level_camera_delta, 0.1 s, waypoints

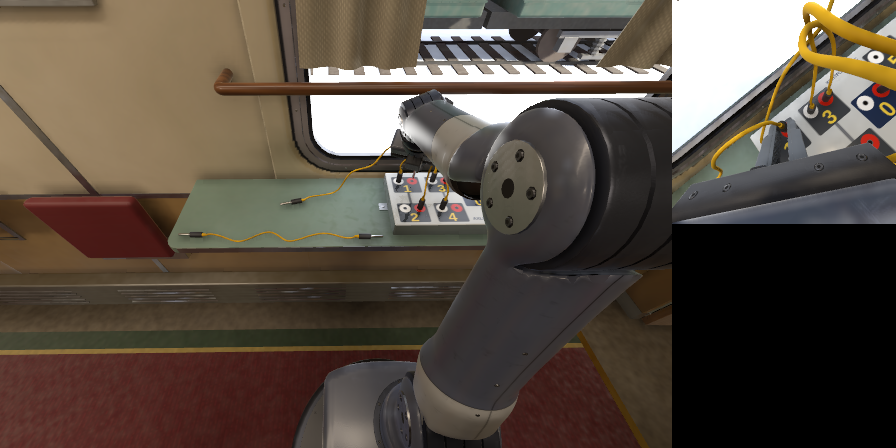R 200 418 552, 24 82 52, 91 -1 -41, 12. Base. Head 0 50. Camera 521, 0 76 65, 100 0 0

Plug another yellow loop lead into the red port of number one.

R500507500501502501488 B500501500
